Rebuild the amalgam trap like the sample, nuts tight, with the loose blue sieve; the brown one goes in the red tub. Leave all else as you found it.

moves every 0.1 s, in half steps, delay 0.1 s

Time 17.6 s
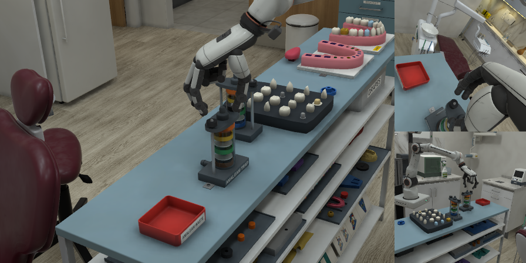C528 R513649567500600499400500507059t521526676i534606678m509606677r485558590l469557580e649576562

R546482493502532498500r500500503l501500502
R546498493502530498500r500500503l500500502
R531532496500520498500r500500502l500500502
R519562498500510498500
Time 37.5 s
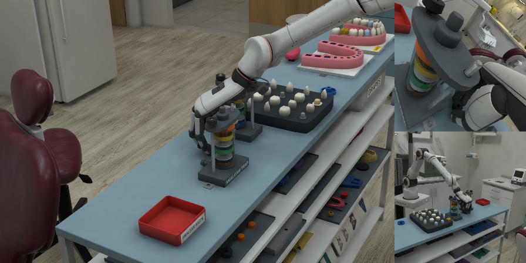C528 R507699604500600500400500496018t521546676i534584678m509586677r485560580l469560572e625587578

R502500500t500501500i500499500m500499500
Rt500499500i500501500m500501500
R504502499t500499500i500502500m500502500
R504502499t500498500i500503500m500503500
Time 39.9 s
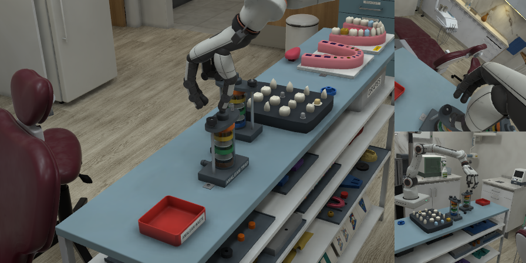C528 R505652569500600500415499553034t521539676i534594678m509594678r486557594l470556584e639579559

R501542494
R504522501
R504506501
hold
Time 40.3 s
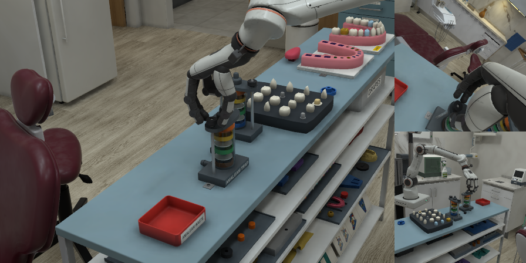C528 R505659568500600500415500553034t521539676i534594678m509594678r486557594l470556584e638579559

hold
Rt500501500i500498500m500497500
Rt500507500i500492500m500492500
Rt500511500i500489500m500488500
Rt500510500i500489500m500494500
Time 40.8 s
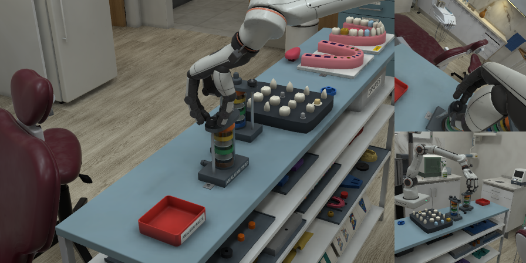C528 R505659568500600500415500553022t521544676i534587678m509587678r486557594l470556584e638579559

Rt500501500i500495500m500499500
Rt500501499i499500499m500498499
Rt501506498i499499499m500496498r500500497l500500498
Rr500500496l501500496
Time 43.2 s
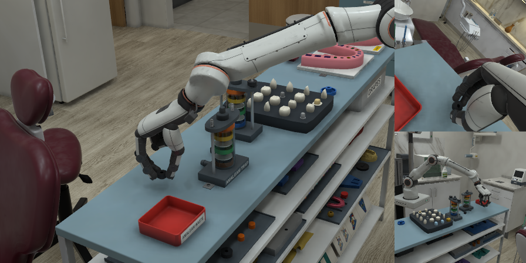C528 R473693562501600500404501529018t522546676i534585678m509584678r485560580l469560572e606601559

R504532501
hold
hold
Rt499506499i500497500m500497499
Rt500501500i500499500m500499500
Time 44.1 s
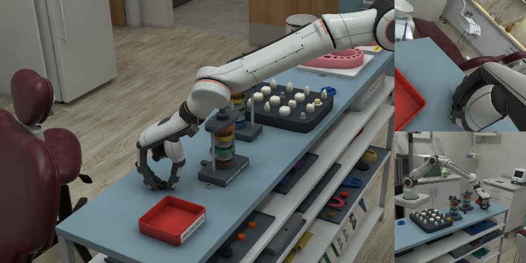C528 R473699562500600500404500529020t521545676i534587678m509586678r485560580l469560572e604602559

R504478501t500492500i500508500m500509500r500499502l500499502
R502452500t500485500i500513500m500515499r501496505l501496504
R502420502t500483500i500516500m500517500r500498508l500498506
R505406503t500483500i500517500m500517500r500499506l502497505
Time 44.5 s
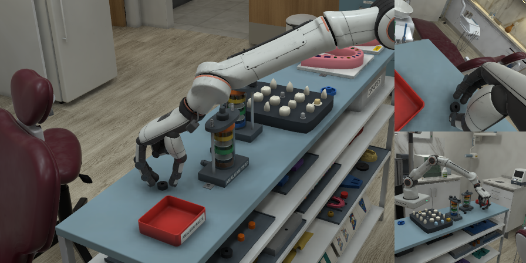C528 R473692561500600500404500530043t521534676i534597678m509598678r486557583l469557575e607600559

R519398508500504500500t500490500r500500504l501499507
R534402515500506498500r500500503l501499506
R549408520500510498500t500499500r500500503l500501504
R560416526500512500500r500500503l501500502
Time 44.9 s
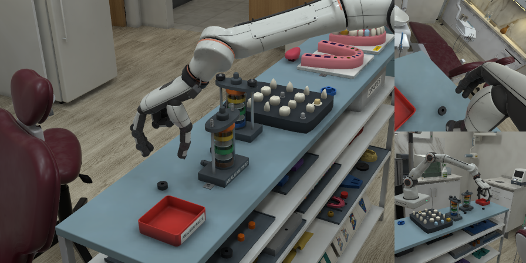C528 R476674563500600500405499532069t521521676i534611678m509611678r486557589l470555582e612595559

R564420527500512500500r500500503
R565418529498512498500r500500503
R564420529501512496500
R565420529501512496500
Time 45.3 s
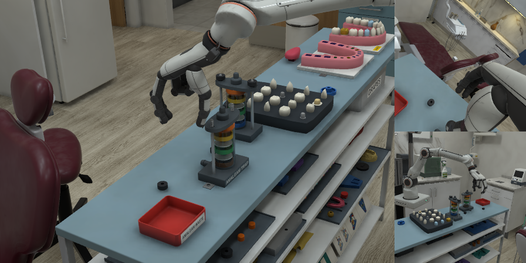C528 R489656569499600500409499540069t521521676i534612678m509612678r486557593l470555584e626585560

R564420527500512498500
R564422527500512498500
R568436528501512496500
R562462527501510496500
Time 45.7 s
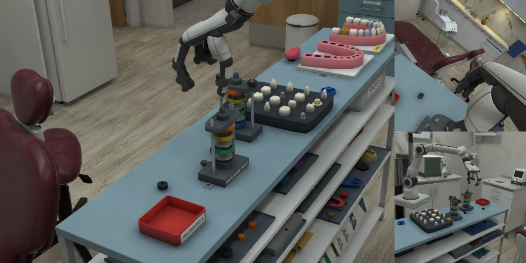C528 R505636575499600500413499550069t521521676i534612678m509612678r486557594l470555584e642578561

R539520518500506498500
R516576509
R504606503
R502606500
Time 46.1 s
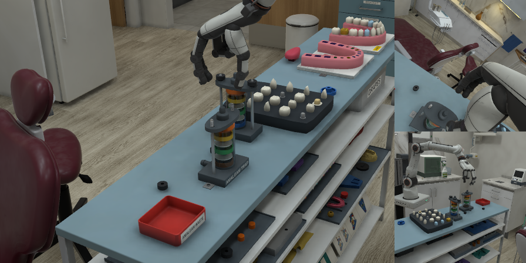C528 R512641578499600500415499553069t521521676i534612678m509612678r486557594l470555584e646577562

R502598500
R502592500
R502574500
R504552501
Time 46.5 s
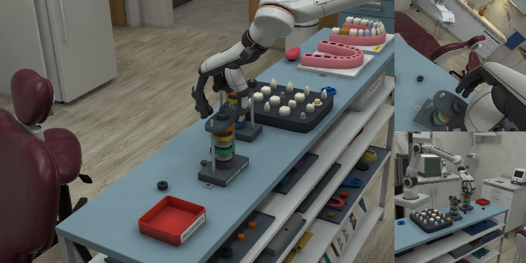C528 R512664578500600500415500553069t521521676i534612678m509612678r486557594l470555584e643577562

R504526501
hold
hold
hold
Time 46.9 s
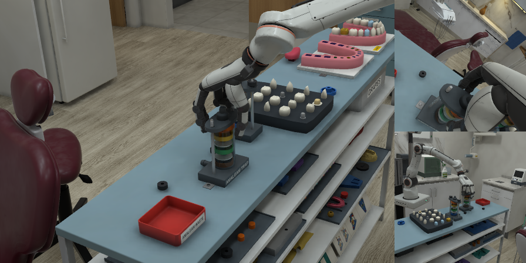C528 R512671578500600500415500553069t521521676i534612678m509612678r486557594l470555584e642578562

hold
Rt500506500i500494500m500494500
Rt500511500i500489500m500489500
Rt500512500i500488500m500488500
Rt500501500i499500500m500499500
Rt500504499i499500499m500500499r500500498l500500499
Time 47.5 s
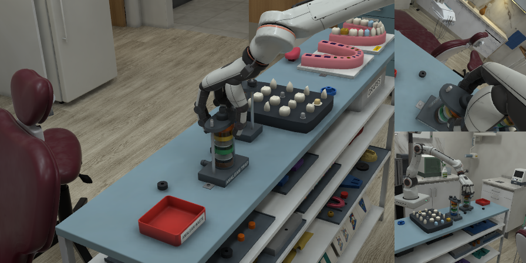C528 R512671578500600500415500553054t521528677i534603678m509603679r486557594l470555584e642578562

Rt501510498i499498499m500498498r500500496l500500496
Rt501514498i500494499m500495498r500500496l501501496
Rt501512498m500494498r500500496l501501496
R502486500t501514498i499492499m500492498r500500496l501501496
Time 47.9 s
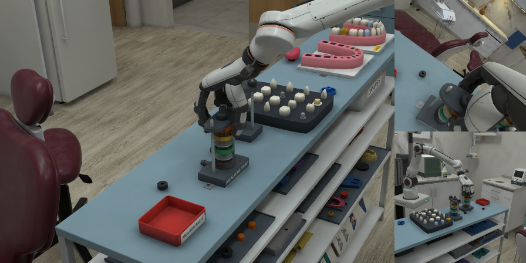C528 R512671578500600500415500553054t522529676i533604678m509604678r486557590l470556581e642578562

R502466500i499492499r500500496
R502446500i499492499m500492498r500501496l500501497
R502436500r500501496l500501497
R502432500
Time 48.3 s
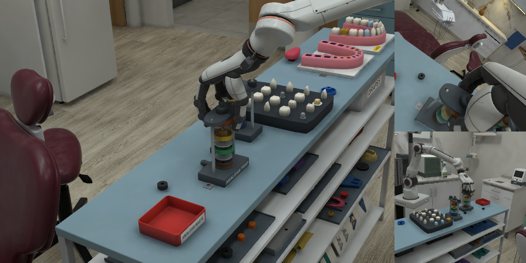C528 R512665578500600500415500553053t522529676i533603678m509604677r486557585l470557577e643577562

R502432500r499501496l500501497
R502434500
R502434500
R502434502r500502499l500501499
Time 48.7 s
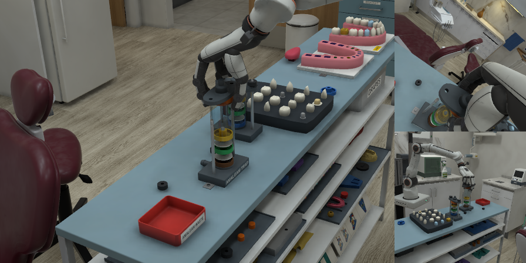C528 R512649578500600500415500553053t522529676i533603678m509603677r486558581l469558573e646577561

R502436502
R500436502
R496434501r499502499
R478462506
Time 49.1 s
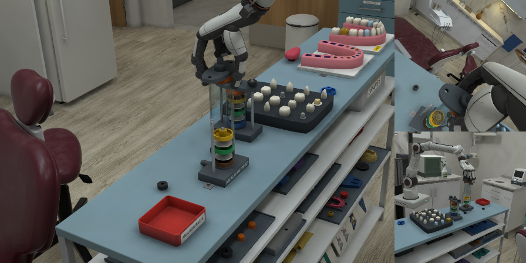C528 R511635579500600500415500553053t522529676i533603678m509603677r486560580l469559572e645577562

R453516511
R436558516
R433572517
R435572518
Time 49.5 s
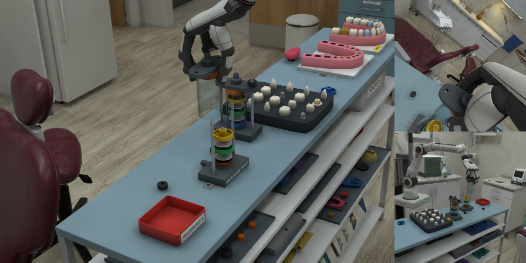C528 R500640581501600500415501553053t522529676i533603678m509603677r485561580l469559572e631582563

R438572516
R438574516
R438578516
R450580514
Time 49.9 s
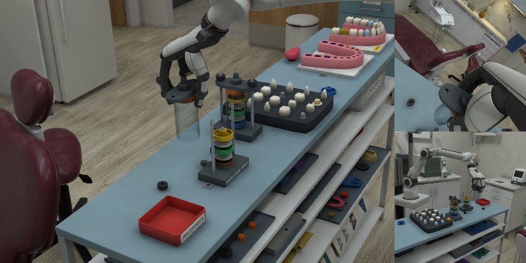C528 R486657584501600500415501553053t522529676i533603678m509603677r485561580l469559572e617591564

R470584508
R487576504
R498560502
R502534500
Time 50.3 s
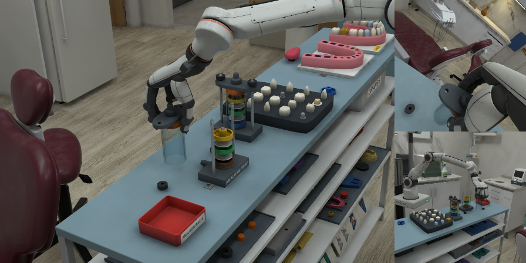C528 R479674585501600500415501553053t522529676i533603678m509603677r485561580l469559572e612595565

R502512500
hold
hold
hold
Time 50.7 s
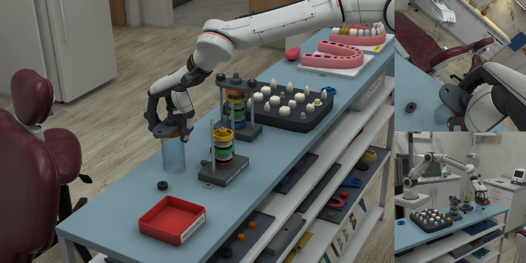C528 R479677585500600500415500553053t521529676i534603678m509604678r485561580l469559572e612595565

Rt501511498i500495499m500495499
Rt500504500i500498500m500498500
Rt500499500i500501500m500501500
Rt500499500i500501500m500501500
Rt500498500i500502500m500502500
R502496500t500498500i500503500m500502500
R502478500t500494500i500506500m500506500r500499502l500499502
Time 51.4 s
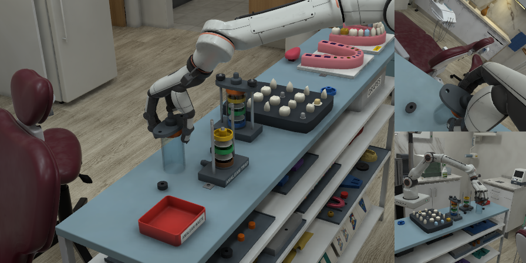C528 R479677585500600500415500553057t521527677i534605678m509606678r485561580l469559572e612595565

R502454500i500506500r500500505l500500504
R504430501r500499506l501497507
R502418500r501495506l501499504
R502428500r501496506l501498507
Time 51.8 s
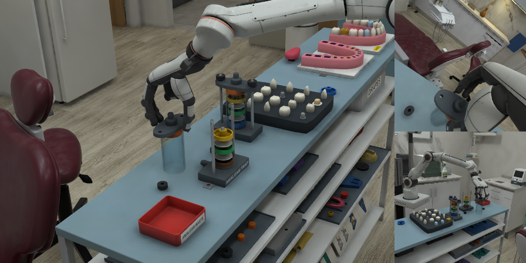C528 R479666585500600500415500553068t521521677i534611678m509611678r485560585l469557578e613594565

R502450500r500499506l501499505
R502476500r500501505l501498504
Rr500500503l501500502
Rr500500502l501500501
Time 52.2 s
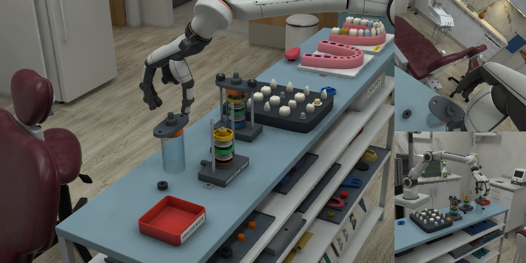C528 R479657585500600500415500553069t521521677i534611678m509611678r486557593l470555584e613594565

hold
hold
Rt500496501i498506501m499494498
Rt500485502i495518502m498471482
Rt500473500i492529500m499454454
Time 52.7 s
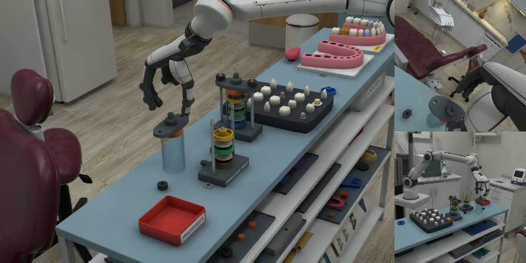C528 R479657585500600500415500553073t521516678i532619679m508601673r486557593l470556584e613594565

Rt501470498i492528498m500461441
Rt501478497i493518496m502480454
Rm501498477
Rt500497499m501500488
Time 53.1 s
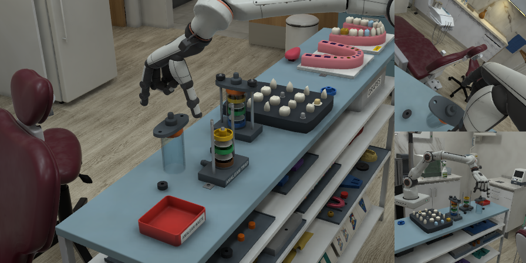C528 R479657585500600500415500553098t522485675i523647676m509562612r486557593l470556584e613594565

Ri499501500
Rm500499496
hold
hold
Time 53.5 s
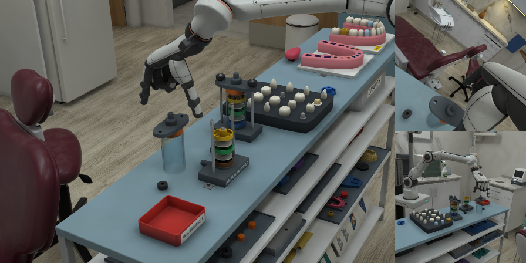C528 R479657585500600500415500553099t522485675i522649676m509562605r486557593l470556584e613594565

R510496500500496500500t500510502i500495502
R519494498498490500500t500516502i500489502
R527492497498486500500t500515501
R529492498498484502500t500510500i500489500
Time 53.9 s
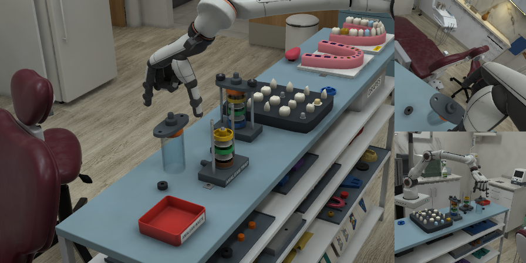C528 R482657585500600500412501548080t522499677i522638678m509562605r486557594l470556584e617591565

R531494496498482502500t500509500i500489500
R536492495498480500500t500511500i500489500
R538492493498480500500t500511500i500489500
R540492494498478500500t500509500i500489500
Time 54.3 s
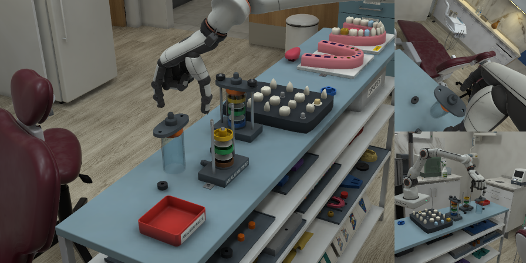C528 R489656583500600499406500534061t522511677i522625678m509562605r486557594l470556584e625586566

R540492496498478500500t500509500i500489500
R538492495498478502500t500508496i500489494
R538492493496478501500t500508491i500489486
R540492494496478499500t500510483i501488479
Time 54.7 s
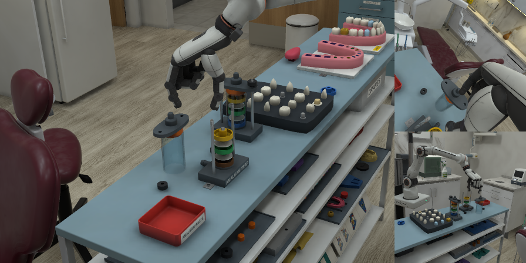C528 R497655582500600498402500519044t522521675i522610675m509562605r486557594l470556584e631582566

R540492494496478499500i502490485
R538496493496478499500i502490492
R536506495498480500500t501506493i501490499
R534516495498482500500t502511495i500494500
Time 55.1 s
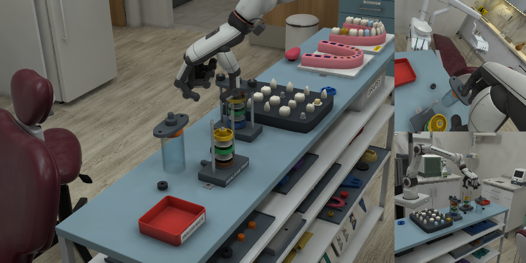C528 R505654581500600496400500502028t522530660i524597657m509562605r486557594l470556584e638580567

R532526494496484499500i501495500
R527536497496486499500t501507499
R516548499498490498500
R506554499
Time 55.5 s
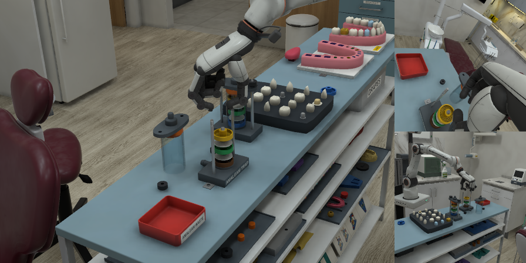C528 R511663579501600495401500490014t524541655i525591657m509562605r486557594l470556584e641578568

R502552498500500500500t501501500
R504544501t501502500
R504532501
R502526500t500500499i500497499
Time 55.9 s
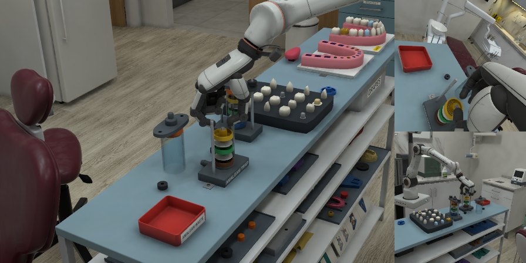C528 R511673579501600495401501490012t525543655i525590657m509562605r486557594l470556584e639579568

R502514500t500501500i500499500
hold
hold
hold
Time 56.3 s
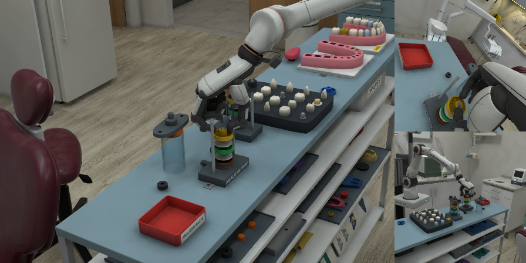C528 R511675579501600495401501490011t525544655i525589657m509562605r486557594l470556584e638580568

Rt500502500i500497500
Rt499504500i500495500
Ri500495500
Rt500499500i501495500
Ri501494500
hold
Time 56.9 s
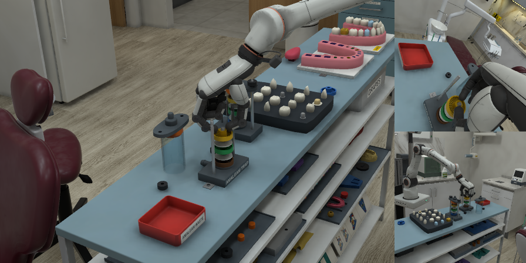C528 R511675579501600495401501490006t524546655i526584657m509562605r486557594l470556584e638579568

Ri500494500
Ri500494500
Rt500504499i500498499
Rt501506498i501497497m500500497r500500497l500500498
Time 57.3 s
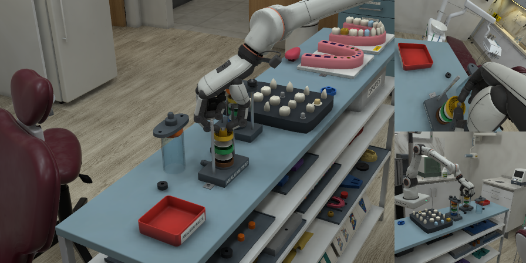C528 R511675579501600495401500490005t524544655i526579658m509562605r486557594l470556584e638580568

R504496501m500500495r500500496l500500496
R502476500t501506499i501495498r500500496
R502454500m500500495r500500496l501501496
R504432501t500506498i501494498m500500496r500501496l501501497
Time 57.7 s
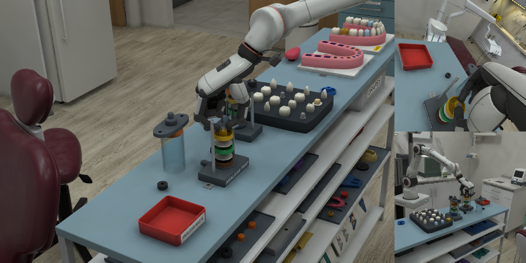C528 R511673579501600495401501490003t525546655i526579657m509562601r486557590l470556581e639579568

R504420501i501494497m500500496r500501496l501501497
R515420507t500507496i501493496m500500496r500501496l500501497
R531428516t501508496m500500496r499501496l500501497
R557454532m500500496l500501497
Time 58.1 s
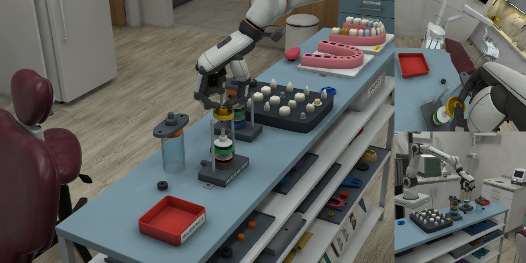C528 R512658580501600495400500490003t524547655i526579657m509562596r486558585l470557577e643578567

R575486542m500501496r499501497l500501497
R582512547
R582530547m500502498r500502498l500501498
R573552541
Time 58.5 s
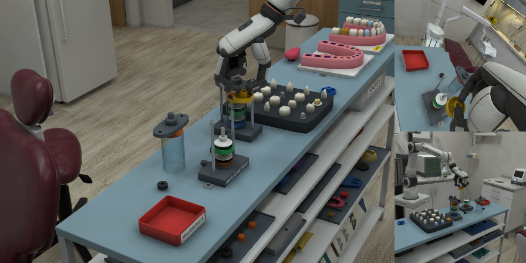C528 R527653588500600495400500490003t525547655i526579657m509563591r486559581l469559573e655575566

R562570535
R544586523m500500499r500502499
R527596516
R513600507
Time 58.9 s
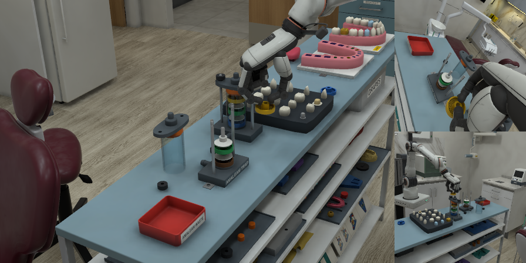C528 R540667596500600495401500490004t525547655i526579657m509564590r486560580l469559572e661574565

R506600501
R502598500
R502590500
R502570500
